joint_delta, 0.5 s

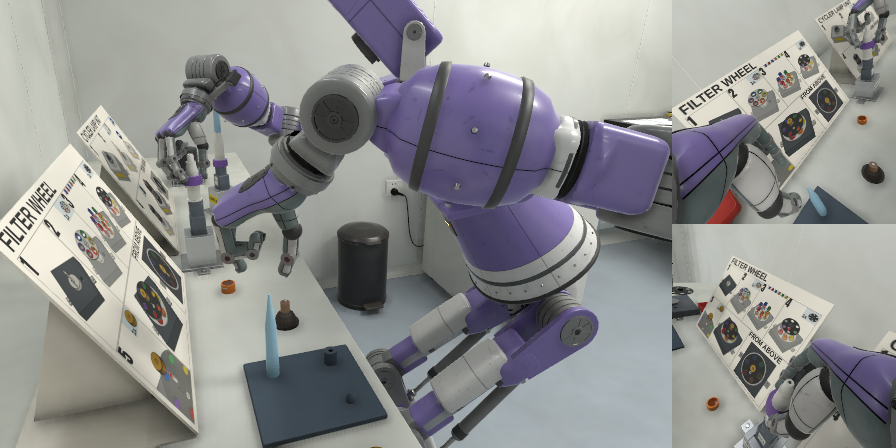R joints 107 37 -49 102 -94 81 -157, 529 -39 185, -21 25 -95, 74 67 2, 30, tips 15 23 125, 23 68 125, 6 68 125, -10 42 56. L joints 111 110 -60 126 111 -63 6, 376 355 178, -5 -19 -98, -97 26 0, 23, tips 15 -21 124, 15 -73 125, 6 -43 74, -10 -40 66. Torso joints 295. Base. Camera 335 871 423, -8 -93 -36, -100 9 0

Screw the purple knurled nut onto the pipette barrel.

R485504496507491488497485t500512497i499494499m500495498r499501500 Lt500500500i500501500m500499500r500500500 B500500500
